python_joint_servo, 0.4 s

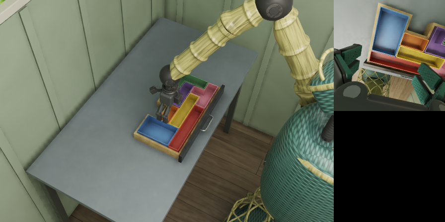R joints 151 -2 15 115 -10 -37 27, 648 -82 215, -1 -1 -100, -9 -100 1, 112. Torso joints 628. Camera 270 865 1553, 23 -56 -80, -91 -41 2
arm.servo_j([2.629, -0.037, 0.268, 2.005, -0.175, -0.646, 0.479])
arm.gripper.move(0.112)
torso.move(0.628)

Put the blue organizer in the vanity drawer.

finish()
